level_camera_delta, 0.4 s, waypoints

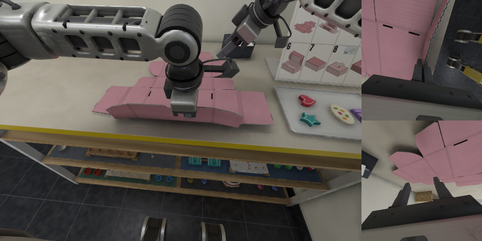R 141 211 480, -41 80 43, -48 22 -85, 59. L 24 287 270, 12 97 21, -13 22 -97, 3. Base. Head 5 50. Camera 359, 0 77 64, 100 0 0

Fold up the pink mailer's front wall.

R519498506494524522497 L495485491498496492501 B500500500 E501499
